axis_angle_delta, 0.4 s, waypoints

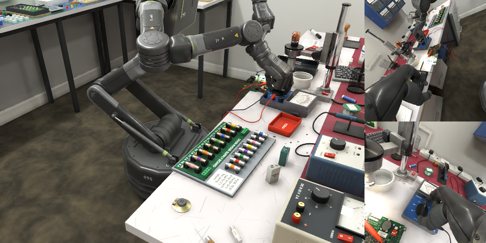R 553 -281 40, 6 19 -98, 98 -21 2, 20, tips 16 22 124, 16 70 125, 6 45 63, -10 42 56, -22 42 51. L 409 47 110, 0 0 -100, -55 83 0, 7, tips 15 -32 124, 15 -63 126, 7 -44 74, -10 -41 66, -21 -39 60. Base. Camera 632 -1296 516, -33 78 -53, 92 39 -1

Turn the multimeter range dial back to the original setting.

right position: 0.0 0.0 0.0; rotation: -0.06 -0.01 1.00 36.1; gripper: 0.5; thumb: -0.1 1.3 -0.3; index: 0.2 -1.4 -0.3; middle: 0.0 0.0 0.0; ring: 0.0 0.1 -0.1; little: 0.1 0.0 0.0
left position: 0.0 0.0 0.0; gripper: 0.7; thumb: 0.0 0.0 0.0; index: 0.0 0.0 0.0; middle: 0.0 0.0 0.0; ring: 0.0 0.0 0.0; little: 0.0 0.0 0.0
base: 0.0 0.0 0.0
